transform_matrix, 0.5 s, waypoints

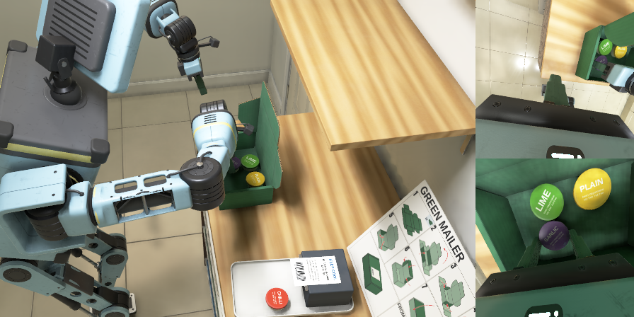R 503 55 33, 20 0 -98, 0 -100 0, 56. L 453 259 156, 26 -17 -95, -5 -99 16, 0. Base. Camera 325 -985 1188, 13 67 -73, 98 -18 1
right matrix: 0.979 -0.002 0.201 0.503 -0.001 -1.000 -0.002 0.055 0.201 0.002 -0.979 0.033; gripper: 0.056
left matrix: 0.965 -0.047 0.259 0.453 -0.002 -0.985 -0.171 0.259 0.263 0.165 -0.951 0.156; gripper: 0.000
base: 0.000 0.000 0.000

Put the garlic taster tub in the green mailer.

right matrix: 0.979 -0.002 0.202 0.504 -0.002 -1.000 -0.002 0.055 0.202 0.001 -0.979 0.034; gripper: 0.067
